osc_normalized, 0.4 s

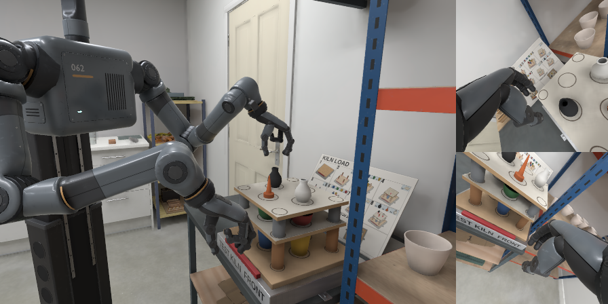R 558 -71 175, 0 0 -100, 77 64 0, 38, tips 17 20 124, 26 74 124, 6 74 125, -13 41 67. L 567 288 319, 1 -1 -100, -81 -59 0, 50, tips 16 -13 123, 27 -80 124, 6 -80 125, -13 -40 66. Base. Camera 782 -541 498, -42 88 -21, 90 43 0

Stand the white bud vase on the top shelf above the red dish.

[0.000, 0.000, 0.000, 0.000, 0.000, 0.000, 0.21, 0.000, 0.000, 0.000, 0.000, 0.000, 0.000, 0.000, 0.000, 0.000, 0.000, 0.000, 0.000, -0.367, 0.445, -0.103, 0.010, -0.009, -0.038, -0.05, 0.000, 0.000, 0.000, 0.000, 0.000, 0.000, 0.000, 0.000, 0.000, 0.000, 0.000, 0.000, 0.000, 0.000, 0.000]
